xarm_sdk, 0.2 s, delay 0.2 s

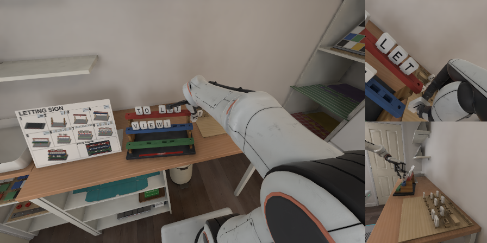R 584 -63 204, 12 -22 -97, 98 -11 15, 0, tips 21 52 176, 23 81 178, 9 63 92, -15 60 82, -31 58 74. Base. Camera 22 137 677, 73 -18 -66, -23 -97 0
arm.set_servo_cartesian([583.9, -63.5, 204.4, 171.5, 12.0, 81.7])
arm.set_gripper_position(0)
arm.move_thumb(21.2, 51.9, 176.5)
arm.move_index(22.7, 81.1, 178.1)
arm.move_middle(9.1, 63.2, 91.6)
arm.move_ring(-14.6, 59.7, 81.9)
arm.move_little(-30.8, 58.4, 73.8)
base.move(0.0, 0.0, 0.0)

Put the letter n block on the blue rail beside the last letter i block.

arm.set_servo_cartesian([590.8, 29.4, 200.8, 170.3, 11.4, 80.5])
arm.move_thumb(22.0, 57.6, 175.0)
arm.move_index(23.4, 76.7, 176.6)
arm.move_middle(9.0, 63.1, 91.3)
arm.move_ring(-14.4, 59.4, 81.6)
arm.move_little(-29.9, 58.0, 74.2)
base.move(0.1, -0.1, 0.0)
